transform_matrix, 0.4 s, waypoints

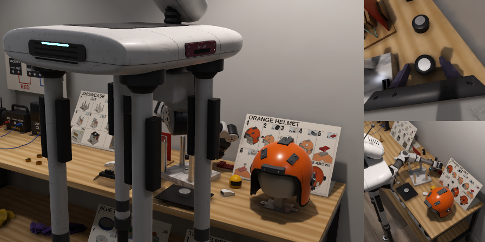R 817 262 22, 10 63 -77, 99 -17 -1, 74. Base. Camera -889 -764 752, 80 54 -26, 57 -82 2
matrix: 0.134 0.986 0.101 0.817 0.755 -0.167 0.634 0.262 0.642 -0.009 -0.767 0.022; gripper: 0.074
base: 0.000 0.000 0.000

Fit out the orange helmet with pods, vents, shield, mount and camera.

matrix: 0.132 0.986 0.102 0.818 0.755 -0.167 0.634 0.265 0.642 -0.007 -0.766 0.019; gripper: 0.034
